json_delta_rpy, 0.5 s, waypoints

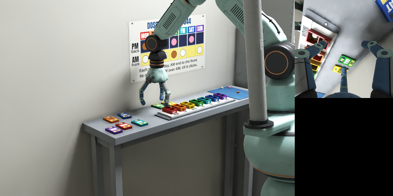R 486 131 896, 0 0 -100, 100 1 0, 100, tips 0 -58 147, 50 29 146, -50 29 147. Base. Camera -861 1261 1416, 75 -60 -28, -63 -78 -2

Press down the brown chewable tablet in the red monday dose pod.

{"arm": {"position": {"x": 0.2, "y": -2.6, "z": -17.9}, "rotation": {"roll": -0.2, "pitch": 0.1, "yaw": -0.9}, "thumb": {"thumb_x": 0.0, "thumb_y": -0.5, "thumb_z": -0.5}, "index": {"index_x": 0.3, "index_y": 0.1, "index_z": 0.0}, "middle": {"middle_x": -0.3, "middle_y": 0.2, "middle_z": 0.0}}, "base": {"forward": -0.3, "left": -0.4, "turn_left": 0.0}}
